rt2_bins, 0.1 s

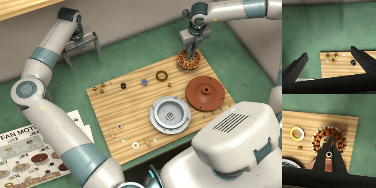R 590 -268 140, 0 0 -100, -7 -100 0, 15. L 747 200 178, 0 0 -100, 10 -99 0, 128. Base. Camera 21 214 1128, 42 -16 -89, -41 -91 -3

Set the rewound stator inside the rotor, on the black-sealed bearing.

0 115 141 130 128 128 128 255 128 128 128 128 128 128 0 128 128 128
